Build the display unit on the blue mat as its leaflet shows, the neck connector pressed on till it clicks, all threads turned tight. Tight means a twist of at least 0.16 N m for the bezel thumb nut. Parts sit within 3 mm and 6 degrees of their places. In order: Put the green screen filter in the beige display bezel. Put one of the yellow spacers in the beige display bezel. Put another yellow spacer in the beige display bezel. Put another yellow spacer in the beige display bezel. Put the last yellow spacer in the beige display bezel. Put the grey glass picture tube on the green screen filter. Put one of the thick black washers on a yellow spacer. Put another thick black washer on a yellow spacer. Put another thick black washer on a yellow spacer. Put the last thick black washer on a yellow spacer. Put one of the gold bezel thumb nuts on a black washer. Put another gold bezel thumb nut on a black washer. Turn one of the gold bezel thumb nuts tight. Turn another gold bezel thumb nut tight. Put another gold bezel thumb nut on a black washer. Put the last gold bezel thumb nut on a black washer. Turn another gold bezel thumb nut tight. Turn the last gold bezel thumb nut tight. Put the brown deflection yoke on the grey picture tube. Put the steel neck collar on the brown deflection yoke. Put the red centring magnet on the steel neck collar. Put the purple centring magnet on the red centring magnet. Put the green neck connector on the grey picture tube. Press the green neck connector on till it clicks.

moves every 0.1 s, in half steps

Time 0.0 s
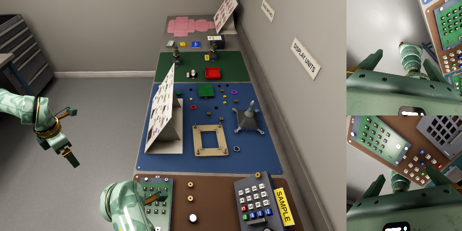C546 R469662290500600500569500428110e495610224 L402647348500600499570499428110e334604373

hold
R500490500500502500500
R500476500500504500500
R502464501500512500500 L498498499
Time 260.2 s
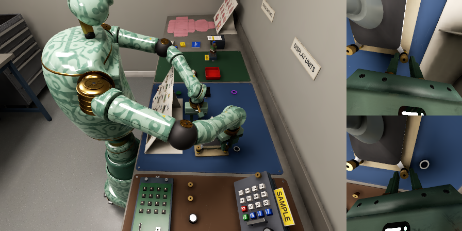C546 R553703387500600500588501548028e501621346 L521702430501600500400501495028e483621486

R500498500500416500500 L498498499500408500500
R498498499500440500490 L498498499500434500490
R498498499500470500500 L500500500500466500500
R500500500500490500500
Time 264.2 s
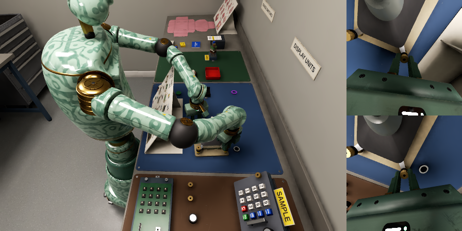C546 R553703387499600500585501552020e501620346 L521702429500600500400500490021e483621486

R500498500500606500500 L500500500500616500500
R500498500500606500500 L500500500500616500500
R500498500498606499500 L499500502500614500500
R497498500500606500500 L499500502500614500500e498512506
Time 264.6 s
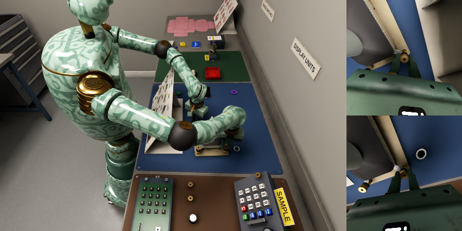C546 R553703387500600499597500474020e500622346 L521702430501600500429500571020e482624487

R497498500500602500500 L498500499499612502500
R497500500500584500500 L498500499499592502500
R497500500500560500508 L497500500500566500508
R497500500500532500500 L497500500500534500500
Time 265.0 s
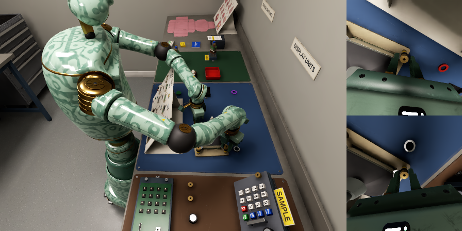C546 R553703387500600499568500427028e500625345 L521702429500600500483500598028e482627488

L497500500498512499500
R500498500
hold
hold
hold
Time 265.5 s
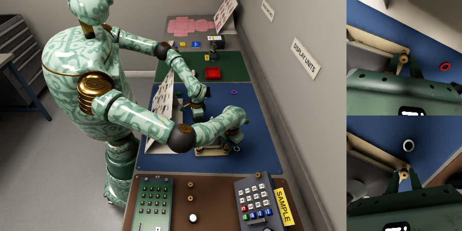C546 R553703387500600499567500426028e500625345 L521702430500600499485501599028e482627488

R499498502500454500500 L498498499500450500500
R499498502500410500500 L500498500500402500500e503482495
R500500500500396500500 L500498500500386500500
R498500499500396500500 L498498499500384500500
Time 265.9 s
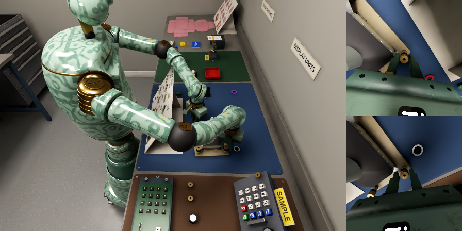C546 R553703387500600499595500469028e500623345 L521702429501600499433501574028e482624488

R498498499500394500500 L499500502502382501500
R500498500500394500500 L499500502499386502500e505482493
R499498502500392500500 L500498500500384500500
R499498502500398500500 L500498500500388500500
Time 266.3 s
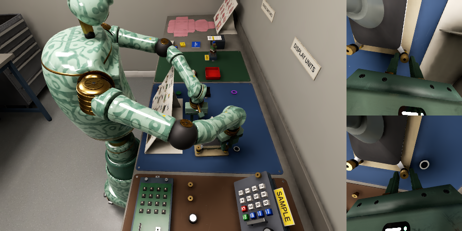C546 R553703387500600500587500549028e501621346 L521702429501600499400500495028e483621486

R498500499500418500500 L497500500500410500500
R500498500500440500490 L497498500500434500490
R500498500500468500500 L498498499500466500500
L500500500500490500500
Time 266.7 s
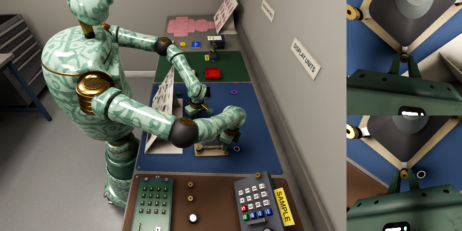C546 R553703387499600500556501583021e501619346 L521702429501600499416500447021e483619486

hold
R500500500500508500500 L500500500500508500500
R500500500500546500496 L500500500500550500496e500502500
R499500502500586500500 L500500500500592500500
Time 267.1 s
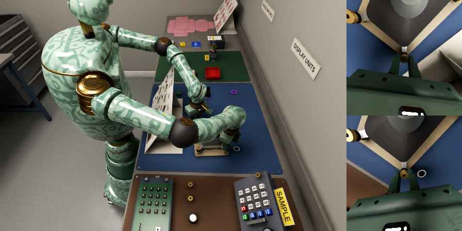C546 R553703387500600499568501574020e501620346 L521702429501600499408500460021e483619486

R499500502500602500500 L500500500500612500500
R499500502500604500500 L500500500500614500500
R499500502500604500500 L498500499500614500500e497514500
R499500502500606500500 L498500499500616500500
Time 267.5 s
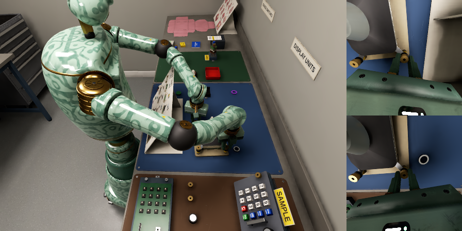C546 R553703387500600499600500504020e501622346 L521702429500600500410500544021e482623487

R499500502501606498500e497506498 L498500499500616500500
R499500502501602498500 L498500499499612502500
R499500502500582500500 L499500502499592502500
R499500502502560501510 L499500502498566499510
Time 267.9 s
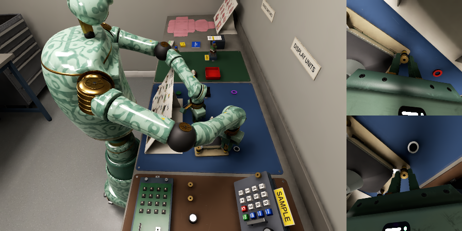C546 R553703387500600499581499441020e500624345 L521702429500600500462500593021e481626487

R499500502502532501508 L499500502498534499507
R498498499500512500500 L500498500500512500500
hold
hold
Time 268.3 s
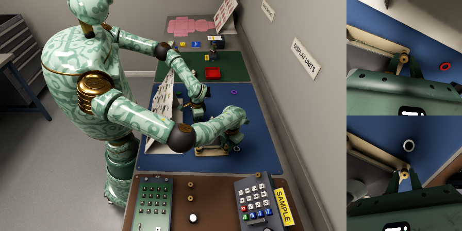C546 R553703387500600500566500425028e500624345 L521702429500600499485501599028e481627488

hold
hold
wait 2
R500500500500452500500 L497500500500464500500e504490501
R500500500500406500500 L499500502500428500500
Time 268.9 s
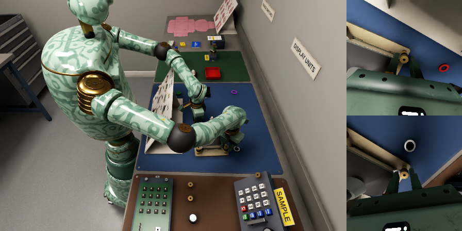C546 R553703387500600500577500436028e500624345 L521702429500600499474501596028e482626488

R499498502500392500500 L500498500500416500500
R497498500500390500500 L498498499500416500500
R497498500500388500500 L498500499500416500500
R500500500500388500500 L499498502500416500500
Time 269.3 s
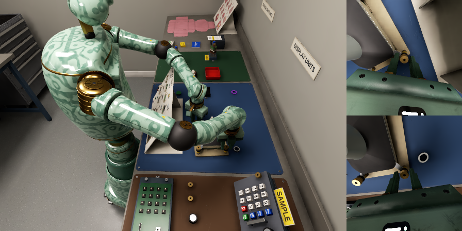C546 R553703387499600500599501514028e501622346 L521702429500600499421501562028e482625487

R500500500500390500500 L499498502500416500500e503482495
R500498500501390498500 L500500500500414500500
R498498499500388500500 L498500499500414500500
R498500499500390500500 L497498500500416500500
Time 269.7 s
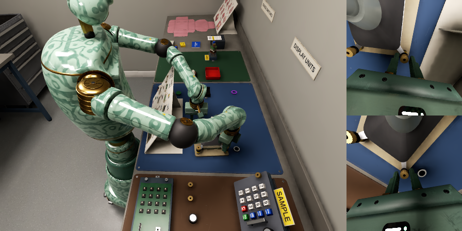C546 R553703387499600500555501584028e501619346 L521702429501600499400501501028e483622486

R500498503500390500500 L499498502500416500500
R499498502500394500500 L500500500502420501500e500486493
R500498500501414498500 L498498499500436500500
R498498499501438498490 L498498499500452500490
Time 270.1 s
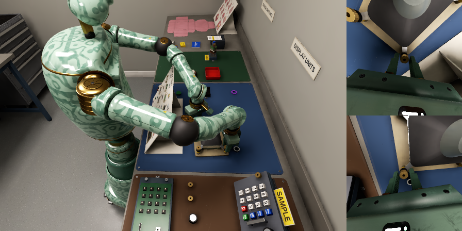C546 R553703387500600500481500598028e502618347 L521702429501600499416500446028e483619485

R498498499500466500500 L499500502500474500500
hold
hold
R497500500500508500500 L499500502500506500496
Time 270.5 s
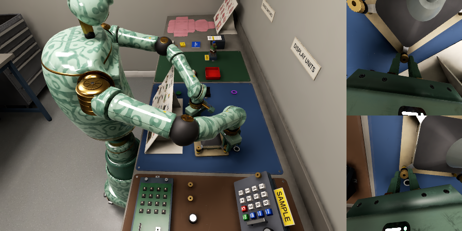C546 R553703387500600500467500594021e502617347 L521702429501600499423500437021e483619485

R497500500500542500496 L499500502500530500500
R497500500500578500500 L499500502500556500500
R499500502500592500500 L499500502500568500500
R500500500500594500500e500502503 L500500500500570500500e500506500
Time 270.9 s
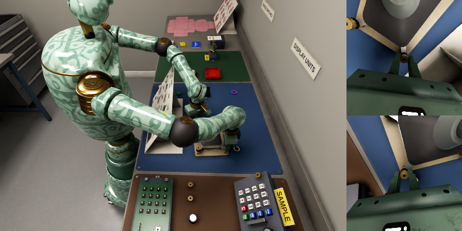C546 R553703387500600500515500599020e502619346 L521702429501600499405500467021e483621486

R500500500500596500500 L499500502500570500500
R500500500500596500500 L499500502500570500500
R500500500500596500500 L499500502502570501500
R500500500500592500500 L499500502500566500500
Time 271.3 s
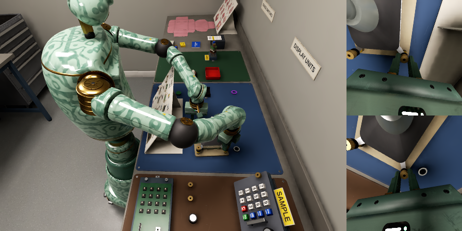C546 R553703387500600500577500563020e501620346 L521702429500600499402500521021e483622487

R500500500500574500500 L500500500500554500500
R498500499500554500490 L499500502500538500490
R498500499500528500500 L499500502500520500500
R498500499500510500500
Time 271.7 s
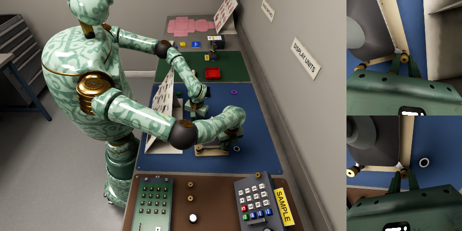C546 R553703387500600500596500526020e501621346 L521702429500600499413500549021e482624487

hold
hold
hold
R498500499500512500500 L499500502501514498500
